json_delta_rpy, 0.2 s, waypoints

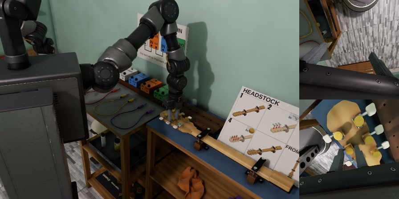R 164 -607 93, 0 0 -100, 10 -100 0, 28. L 454 -52 211, 0 0 -100, 0 100 0, 110. Base. Camera -745 -138 829, 79 -30 -53, -33 -94 3

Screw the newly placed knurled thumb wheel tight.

{"right": {"position": {"x": 0.1, "y": -0.3, "z": -0.3}, "rotation": {"roll": 0.0, "pitch": 0.0, "yaw": 24.5}, "grip": 0.21}, "left": {"position": {"x": 0.1, "y": 0.0, "z": 0.2}}, "base": {"forward": 0.2, "left": 0.1, "turn_left": 0.0}}
